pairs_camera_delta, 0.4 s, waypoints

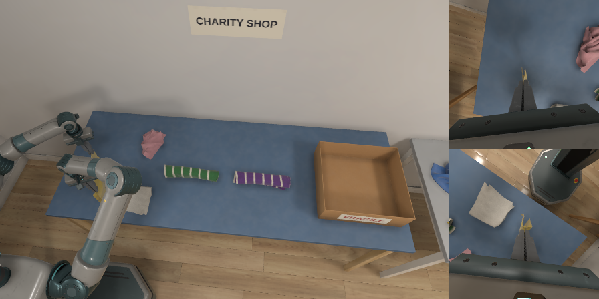R -642 195 1374, 2 53 85, -95 28 -15, 2. L -720 11 1492, 1 54 84, 95 -27 16, 2. Base. Camera 2245, -2 -53 -85

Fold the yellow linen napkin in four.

R: position x=-17 y=+19 z=-3 rotation rx=-0.1 ry=+7.5 rz=+12.5 grip=+3 | L: position x=+42 y=+7 z=+3 rotation rx=+0.7 ry=+8.0 rz=+11.9 grip=-2
